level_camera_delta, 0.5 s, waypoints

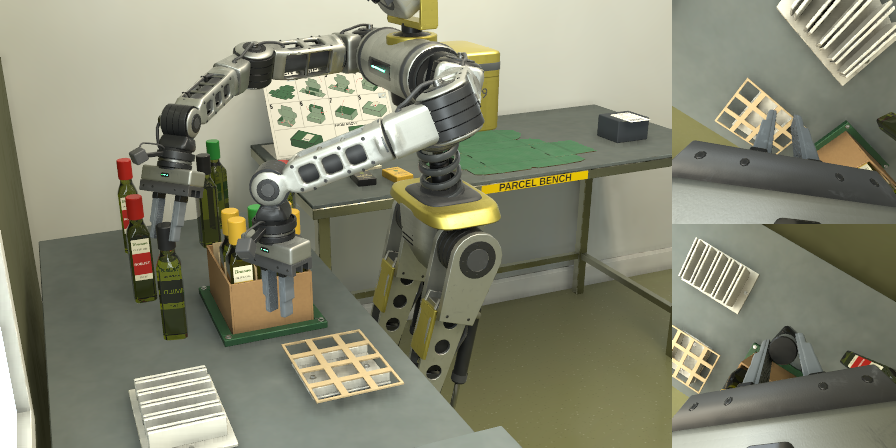R -331 551 1436, -17 93 -34, -89 0 45, 33. L -109 600 1223, 0 100 0, -76 0 65, 22. Base. Camera 1522, -1 35 94, 100 3 0

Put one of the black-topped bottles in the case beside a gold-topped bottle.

R501463506500499500467 B500500500
